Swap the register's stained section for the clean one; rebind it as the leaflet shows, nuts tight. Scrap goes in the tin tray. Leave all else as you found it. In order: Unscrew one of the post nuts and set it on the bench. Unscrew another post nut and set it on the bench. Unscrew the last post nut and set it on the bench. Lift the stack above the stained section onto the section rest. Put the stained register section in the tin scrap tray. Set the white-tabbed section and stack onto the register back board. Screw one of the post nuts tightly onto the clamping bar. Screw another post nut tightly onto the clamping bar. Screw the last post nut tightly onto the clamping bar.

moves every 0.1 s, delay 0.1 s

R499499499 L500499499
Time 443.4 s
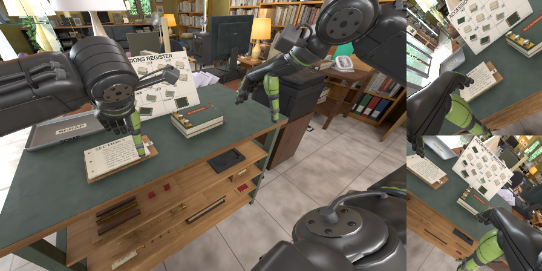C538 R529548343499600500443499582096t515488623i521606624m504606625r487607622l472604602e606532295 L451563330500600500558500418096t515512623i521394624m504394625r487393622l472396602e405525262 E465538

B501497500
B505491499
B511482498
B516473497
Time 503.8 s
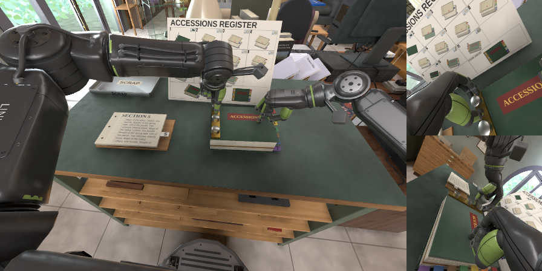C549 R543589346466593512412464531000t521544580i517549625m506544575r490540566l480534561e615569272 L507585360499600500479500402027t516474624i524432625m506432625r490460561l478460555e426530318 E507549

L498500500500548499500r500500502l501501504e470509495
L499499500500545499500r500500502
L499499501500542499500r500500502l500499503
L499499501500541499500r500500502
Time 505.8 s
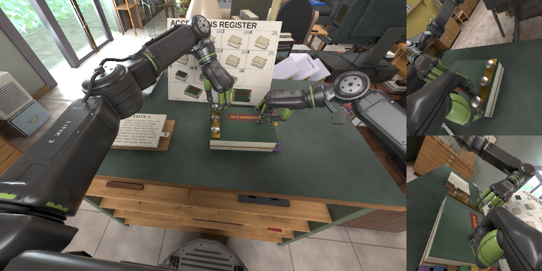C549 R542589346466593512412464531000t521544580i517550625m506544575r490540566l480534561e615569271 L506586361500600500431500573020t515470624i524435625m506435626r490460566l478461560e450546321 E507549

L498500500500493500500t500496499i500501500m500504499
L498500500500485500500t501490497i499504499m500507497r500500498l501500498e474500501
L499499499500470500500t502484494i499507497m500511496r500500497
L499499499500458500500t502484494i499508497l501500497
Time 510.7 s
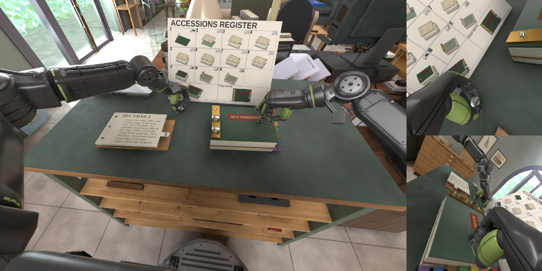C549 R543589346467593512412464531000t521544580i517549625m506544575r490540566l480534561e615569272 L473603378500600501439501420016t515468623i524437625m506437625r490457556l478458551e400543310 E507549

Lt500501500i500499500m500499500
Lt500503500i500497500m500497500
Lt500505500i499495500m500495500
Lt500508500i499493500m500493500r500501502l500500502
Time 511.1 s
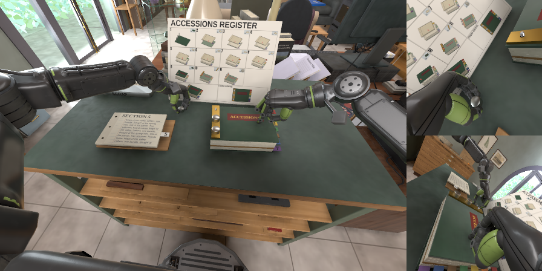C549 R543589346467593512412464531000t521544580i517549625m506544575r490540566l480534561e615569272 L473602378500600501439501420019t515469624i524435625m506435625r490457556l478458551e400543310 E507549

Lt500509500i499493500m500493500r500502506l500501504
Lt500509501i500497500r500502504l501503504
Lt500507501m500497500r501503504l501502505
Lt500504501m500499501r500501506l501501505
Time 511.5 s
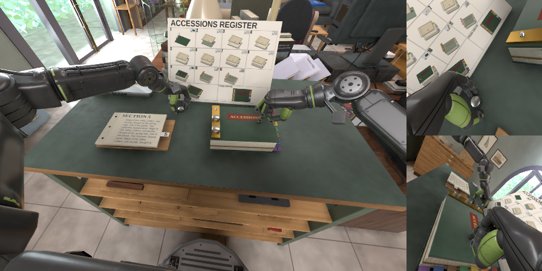C549 R543589346467593512412464531000t521544580i517549625m506544575r490540566l480534561e615569272 L473603378500600501439501420034t515477624i523429625m506428625r490459560l478461555e400543310 E507549

L500500499t501494500i500502500m500503500r500500504l501500503
L500493499t501486497i500505499m500507498r500499500l500499499
L501483498500501500500t502480495i499507498m500509497r500500497l501500497
L508474491500510500500t499505501i500498501m500499501r500500502l500500501
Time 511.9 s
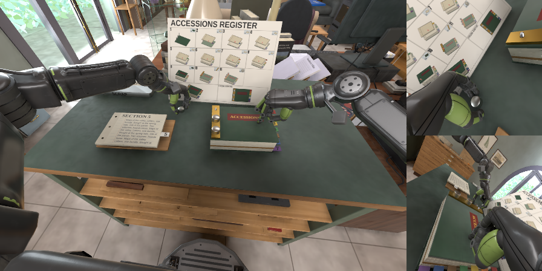C549 R543589346467593512412464531000t521544580i517549625m506544575r490540566l480534561e615569271 L473600378500600500439500420022t516469623i523432624m506432624r490460564l479460558e400542310 E507549

L517470481500520500500m500496502r500500502l500500502
L523468474500527500500t499513503r500500502l500500502
L527469471500531500500r500500501e507493503
L528471470500533500500e512494506
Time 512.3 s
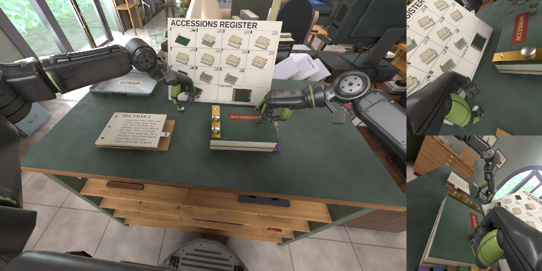C549 R543589346467593512412464531000t521544580i517549625m506544575r490540566l480534561e615569271 L479589371500600501421500438032t515476624i523429626m506430625r490460565l479461559e401540310 E507549

L529473470500535500500e517497509
L528480472499538500500e524502513
L526489476499540500500e530505515
L524498481499542500500
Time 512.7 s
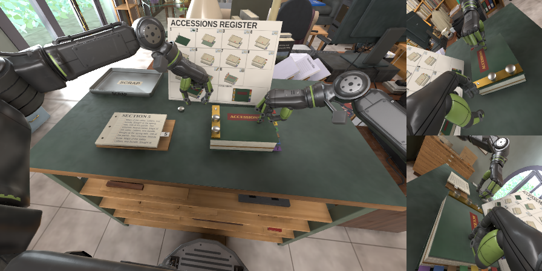C549 R543589346467593512412464531000t521544580i517549625m506544575r490540566l480534561e615569272 L493578357500600501400500494033t515477624i523429626m506429625r490460566l479461559e411539315 E507549

L522504484500542500500
L520506486500540500500
L518507487500538500500e543505510
L513510491500531500500e537504507
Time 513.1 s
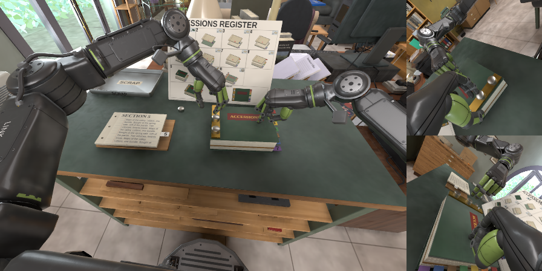C549 R543589346467593512412464531000t521544580i517549625m506544575r490540566l480534561e615569271 L502579350500600500415500553033t515477624i523429626m506429625r490460566l479461559e429543320 E507549

L506513495500523500500e525506503
L501515498500516500500e517507502
L499515500500512500500
L499509501500507500500
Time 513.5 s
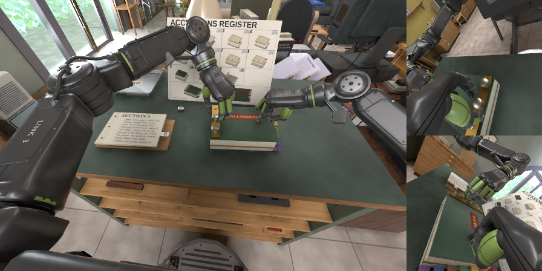C549 R542588346466593512412464531000t521544580i517549625m506544575r490540566l480534561e615569272 L505585348500600500437500577033t515477624i523429626m506429625r490460566l479461559e437546322 E507549

hold
hold
L499500501t500494500i500505500m500505500
L499498501
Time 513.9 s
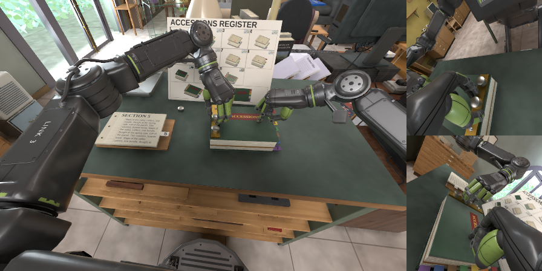C549 R543588346466593512412464531000t521544580i517550625m506544575r490540566l480534561e615569272 L505586348500600499440501580033t515477624i523429626m506430625r490460566l479461559e439546322 E507549

L500498501t500494500i500506500m500505500
L500498500t500495500i500506500
L499498500501499500500t500496500i500506500m500500499
Lt500496500i500501500
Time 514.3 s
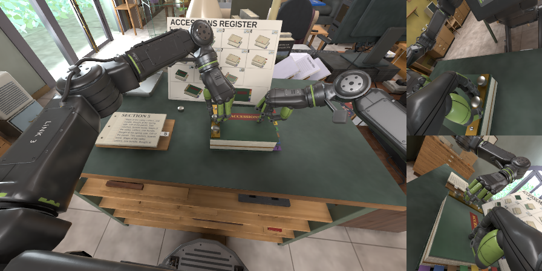C549 R542588346466593512412464531000t521544580i517550625m506544575r490540566l480534561e615569272 L505586348500600500440500580021t515470625i524436626m506434626r490460566l479461559e438545322 E507549

L499499500t501491497i499506498m500506498r500500499
Lt502484494i498510496m500511497r500500497l500500497
L499499500500499500500t502482493i498512496m500512496l501500497
Lr500500497
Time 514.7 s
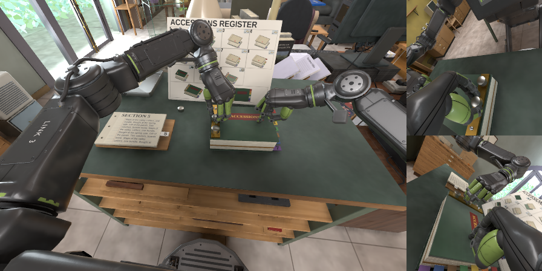C549 R542588346466593512412464531000t521544580i517549625m506544575r490540566l480534561e615569272 L505586348500600500439500579018t515468624i523436625m506435625r490460564l479461558e438545322 E507549

L499498500500496500500t501481493i499512496m499511496r500500497l501499498
L499498500500492500500t502478492i498513496m499512495l501500498
L499498499500487500500t502477491i498514495m499513495r500500497l500500498
L499498499500482500500t502480493i498512496m500512496l500500498
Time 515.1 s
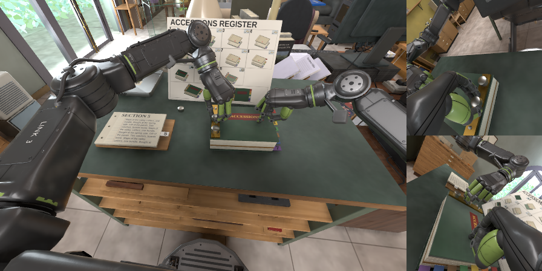C549 R542588346466593512412464531000t521544580i517549625m506544575r490540566l480534561e615569272 L505586348499600500430499572016t515468624i524438625m506435625r490460560l479461555e435546321 E507549

L499498500500477499500t503482494i498510497m500511496r500499497l500500498e475497497
L499498499500473499500t504481494i498510497l500499498
L500498499500468500500t505478492i498511497m499513495
L500498500500464500500t505475490i498511496m499515494r499499499l500499499
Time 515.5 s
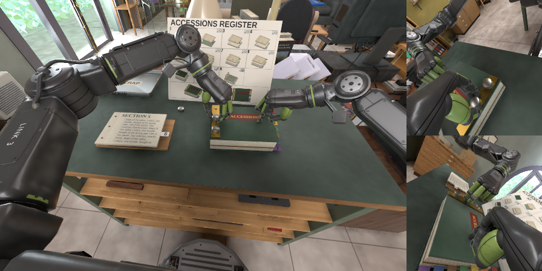C549 R543589346466593512412464531000t521544580i517549625m506544575r490540566l480534561e615569272 L505586348499600500408499539016t514468624i524440625m507435626r490459557l479460552e423545320 E507549

L500499501501460500500t505474489m499515493l500499499e469483489
L500499500501457500500r500499499e474473488
L500499500500457499500r500499499l500499499
L499499500500460499500
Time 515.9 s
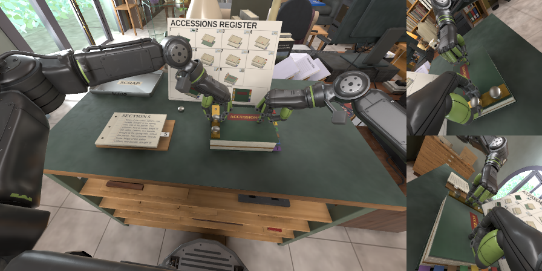C549 R543589346466593512412464531000t521544580i517549625m506544575r490540566l480534561e615569272 L506586348500600500402500479015t516467624i524440625m507436625r490458556l478458551e412536315 E507549

L499499500500462500500e499469492
L499499500500461501500
L499499500500460501500e511485500
L499499501500460501500t502476491m499514495r500499499
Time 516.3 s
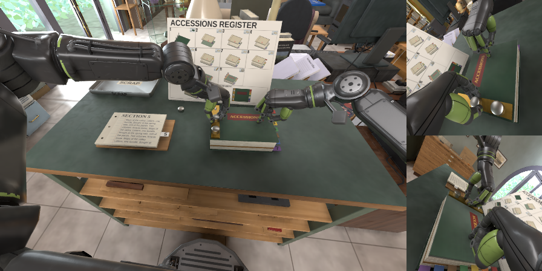C549 R542589346466593512412464531000t521544580i517550625m506544575r490540566l480534561e614569272 L506586347500600500429500430015t517467624i524439625m507435625r490458556l478458551e414526313 E507549

L499499501500455501500t502475490i497512496m499515494
L498499500500448501500t501477491i498511496m499514495
L498499500500445501500t501476490e547485505
L498499501500445501500t501475490i498512496m499514494
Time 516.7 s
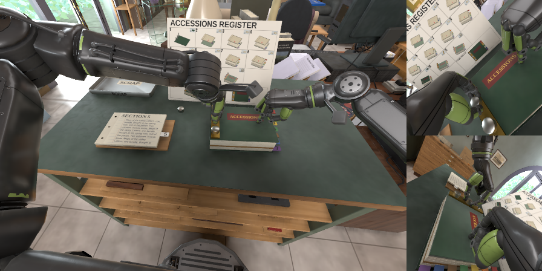C549 R542589346466593512412464531000t521544580i517550625m506544575r490540566l480534561e614569272 L506586347500600500484500401015t517467624i524439625m507436625r490457555l478458551e424523315 E507549

L498499501500445501500e552495502
L497499500500444500500
L497499500499445500500
L497499499499446501500e544507498
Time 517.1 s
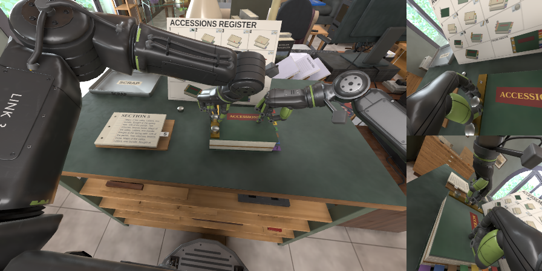C549 R542589346466593512412464531000t521544580i517550625m506544575r490540566l480534561e614569272 L506586348501600501569500428015t517468624i524439625m507436625r490457555l478458551e449522316 E507549

L498499499499463501500
L498499498499485500500
Le503497498
L498499498499500500500
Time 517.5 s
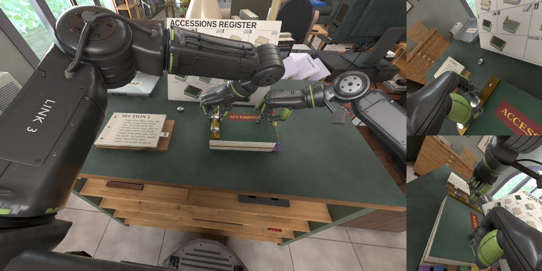C549 R542589346466593512412464531000t521544580i517549625m506544575r490540566l480534561e614569271 L506586348500600501589500455015t518468624i524440625m507437625r490457555l478458551e457522315 E507549

Lt499474489
L499499499500500500500
hold
hold
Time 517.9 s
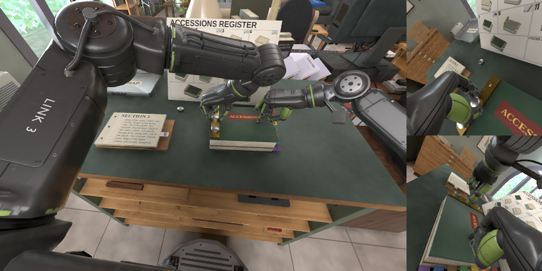C549 R542589346466593512412464531000t521544580i517550625m506544575r490540566l480534561e614569271 L506586348499600502589501455015t517468624i524440625m507437625r490457555l478458551e458522315 E507549

hold
L499499500500500500500
hold
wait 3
L499499500500500500500
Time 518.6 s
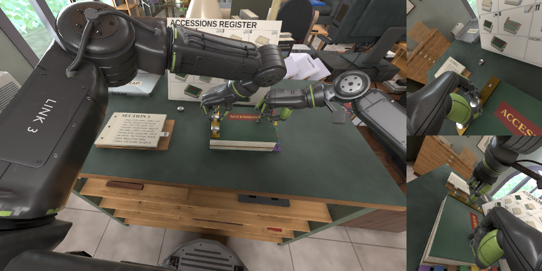C549 R542589346466593512412464531000t521544580i517550625m506544575r490540566l480534561e614569272 L506586348499600502590502455015t516468624i524440625m506437625r490457555l478458551e458522315 E507549

hold
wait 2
L498499498499501499500t499483494i499507498m499508497
L497499497498503499500t500496499i500502500m500502500
L498499497498509500500t500501500i500499500m500499500
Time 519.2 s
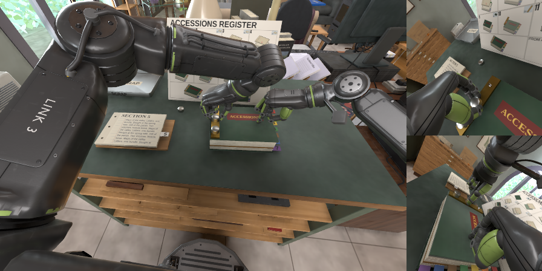C549 R542589346466593512412464531000t521544580i517550625m506544575r490540566l480534561e614569272 L506586348500600501589501454016t517469624i525439625m506436625r490457555l478458551e457522315 E507549

L498499498499518500500t499503500i500497500m500496500
L498499498499533499500t498505500i499495500m500495500r500500501l500500501
L499499499499548499500t498505500i499494500r500501504l500502504e462489500
L499500499500555500500t498503500i499495500m500499500r500503505l500501503
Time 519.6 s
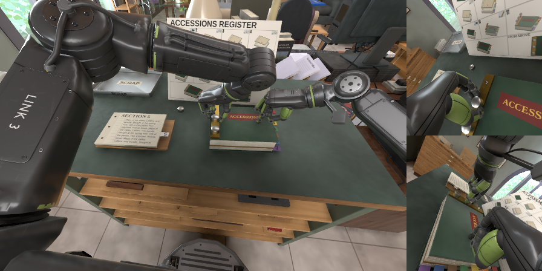C549 R542589346466593512412464531000t521544580i517550625m506544575r490540566l480534561e614569272 L506586348500600500566500425025t516473624i524435625m506432625r490457556l478458551e451520315 E507549

L499500499500556500500t499501500i500498500r500502506l500501504
L499500499500556499500r500501503e448504497
L499500499500555499500r500500502l501502504
L499500499499552499500r500500502
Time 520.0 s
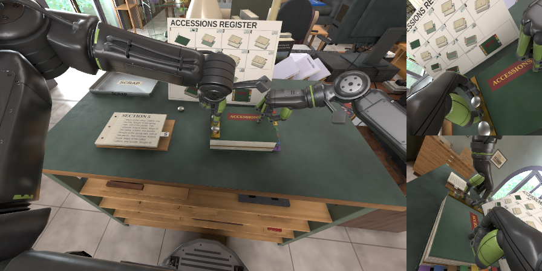C549 R543589346466593512412464531000t521544580i517550625m506544575r490540566l480534561e615569272 L506586348499600500479500402028t515475624i524432625m506432625r490460562l478460556e426520314 E507549

L499500500499549499500l501501503e463512494
L499499500500544499500r500500502
L499499500500540499500r500500502
L500499501499537499500
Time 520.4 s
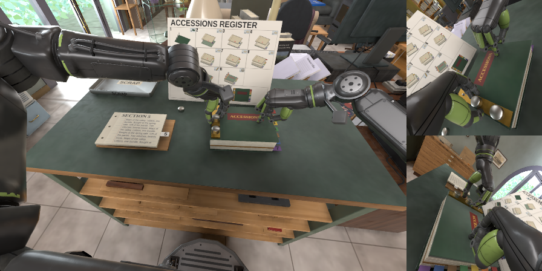C549 R543589346466593512412464531000t521544580i517550625m506544575r490540566l480534561e615569272 L506585347499600500422500437028t515475624i524432625m506432625r490460565l479461559e413526313 E507549

L500499501500538499500
L500499501500539499500e499542509
L499499501500540500500e509550512
L498500501500545500500e521542512
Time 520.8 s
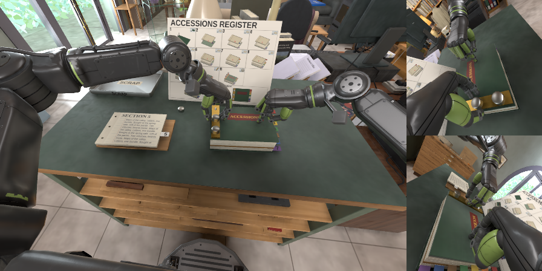C549 R543589346467593512412464531000t521544580i517549625m506544575r490540566l480534561e615569272 L506585348500600500401500489028t515475624i524432625m506432625r490460566l479461559e414543316 E507549

L499500502500551500500
L500500501500553500500
Re499503499 L500499501501554500500e552499510
L500499500501540500500
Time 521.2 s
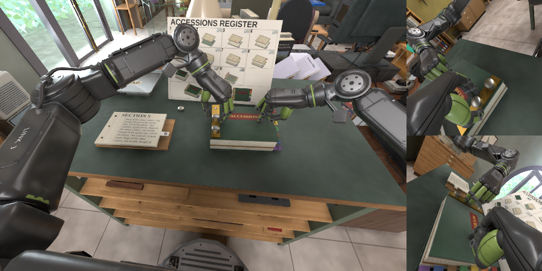C549 R543588346467593512412464531000t521544580i517549625m506544575r490540566l480534561e615569272 L505585348500600500416500554028t515475624i524432625m506432625r490460566l479461559e425549320 E507549

L500498500500517500500
hold
L498499500501500501500
L499500500
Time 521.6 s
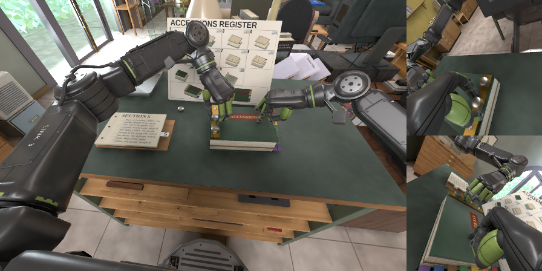C549 R543589346466593512412464531000t521544580i517549625m506544575r490540566l480534561e615569271 L505585348501600500432500574028t515475624i524432625m506432625r490460566l479461559e436549322 E507549

Lt500498500i500503500m500502500
Lt500495500i500505500m500505500
L499500500500499500500i500505500
Lt500495500i500505500m500501500
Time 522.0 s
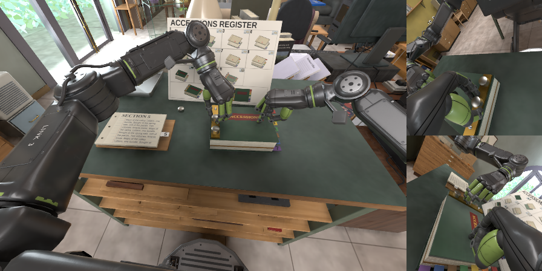C549 R543589346466593512412464531000t521544580i517550625m506544575r490540566l480534561e615569272 L505586348500600500432500573021t515471624i524435626m506435626r490460566l479461559e435549322 E507549

L498500500500498500500t500496500i499500500m500499500
L498499500500494500500t500499499i499502499m500502499
L499499500500488500500t501492498i499506498m500507498r500500499l500500499e486498498
L499500500500473500500t502486495i499510497m500510496r500500497l501500497
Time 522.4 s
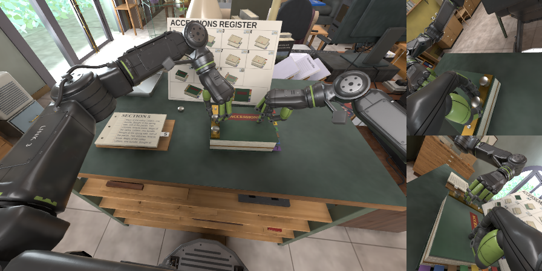C549 R543588346466593512412464531000t521544580i517550625m506544575r490540566l480534561e615569272 L505586348500600500425500566019t515469624i524436625m506434626r490460565l479461559e432548321 E507549

L499500499500456500500t502483495i499511497m500511496
L499499499500449500500i498510497r500500497l501499497e455490489
L499499499500450499500r500500497l501500497e463479488
L499499499500453499500l500500498
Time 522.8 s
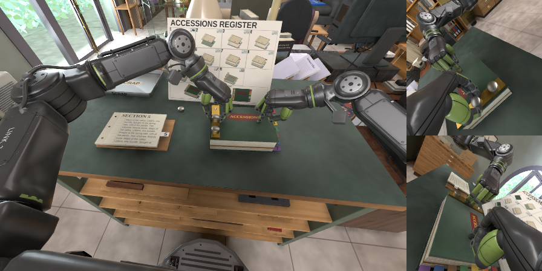C549 R543589346466593512412464531000t521544580i517549625m506544575r490540566l480534561e615570271 L505586348499600500400499504017t515468624i524437625m507436625r490460561l479461555e416545317 E507549

L499500499500456499500r500500497l500500498
L500500499500459500500e492475493
L500500499500460500500r500499497l500499498
L500500500500460500500e509471497
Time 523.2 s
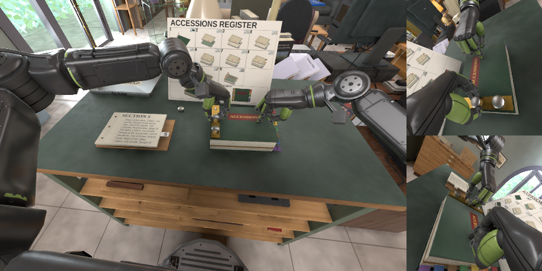C549 R543589346466593512412464531000t521544580i517550625m506544575r490540566l480534561e615569272 L506586348500600500417500445017t515468624i524437625m507436625r491460558l479460553e412534314 E507549

L499500500501459500500
L499500499501456501500m499509496r499499499l500499499
L499500500500450501500e536484506
L499500500500447500500
